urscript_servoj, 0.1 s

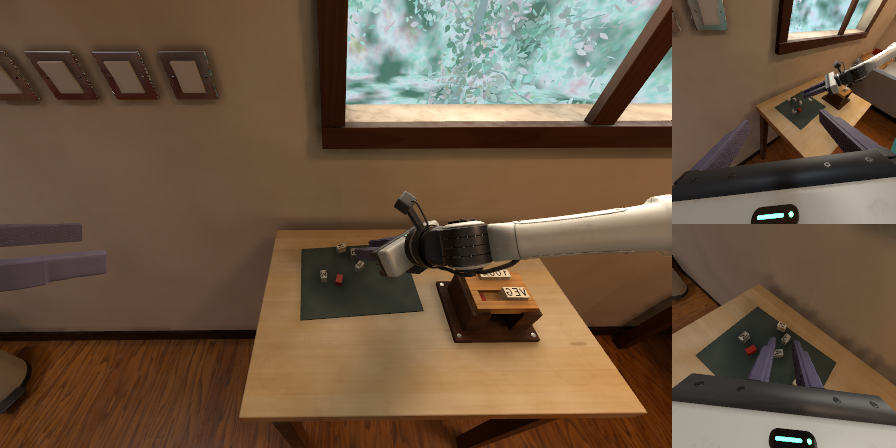R joints 93 44 -119 113 -148 35 71, 542 -92 886, 59 40 -71, 56 -83 0, 31. L joints -10 50 48 131 -75 86 -4, 376 293 1108, 56 -65 -51, -61 -74 28, 128. Torso joints 377. Base. Camera 152 -4 1349, 72 -3 -70, -4 -100 0
servoj([1.6212, 0.7601, -2.0852, 1.9783, -2.5748, 0.6196, 1.2318]) # right
rq_move(193) # right
servoj([-0.1713, 0.8807, 0.8429, 2.2932, -1.3035, 1.4937, -0.0694]) # left
rq_move(0) # left
set_torso([0.377])
set_base([0.000, 0.000, 0.0000])

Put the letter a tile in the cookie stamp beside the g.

servoj([1.6165, 0.7347, -2.1259, 1.8690, -2.4559, 0.4219, 1.0022]) # right
servoj([-0.1680, 0.8858, 0.8442, 2.2923, -1.3000, 1.4940, -0.0651]) # left
set_torso([0.375])
